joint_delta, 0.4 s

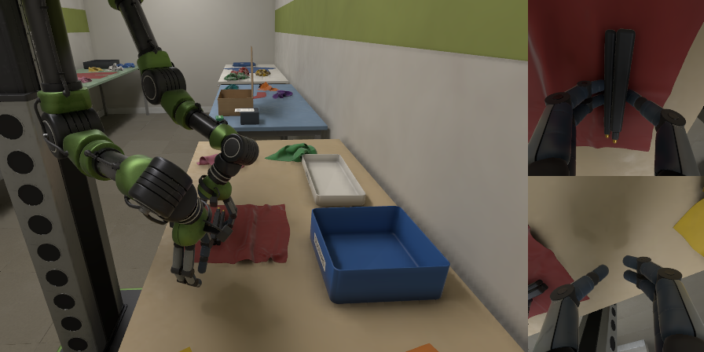R joints 46 -6 99 39 -106 74, 349 -399 73, 0 0 -100, -39 -92 -1, 20, tips 0 -19 146, 12 18 147, -12 18 147. L joints -45 24 51 27 -105 43, 366 -136 18, 0 0 -100, -100 5 0, 24, tips 0 20 143, 12 -22 146, -12 -21 146. Torso joints 733. Base. Camera 455 -946 524, 5 91 -40, 100 -5 0

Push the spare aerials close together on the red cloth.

R500500500500500500501t500500499i500500500m500501499 L501503496499501498485t500484494i500514496m500514495 B500500500
